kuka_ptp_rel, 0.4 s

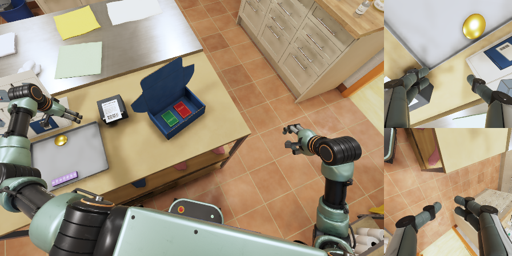R joints 9 30 132 36 -104 4, 482 -269 1103, 48 13 -87, 81 32 50, 24, tips 0 -21 145, 12 20 147, -12 20 146. L joints 6 68 64 71 -79 -117, 424 689 993, 14 -1 -99, 3 100 0, 72, tips 0 45 145, 12 -44 147, -12 -44 147. Torso joints 827. Base. Camera 143 62 1780, 40 7 -91, 20 -98 2

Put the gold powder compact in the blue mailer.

R: PTP_REL {A1 0.06, A2 -0.23, A3 0.01, A4 -0.19, A5 -0.17, A6 -0.12}
R: GRIP(24.3)
L: PTP_REL {A1 -3.60, A2 2.39, A3 -11.97, A4 1.92, A5 -0.33, A6 0.63}
L: GRIP(72.4)
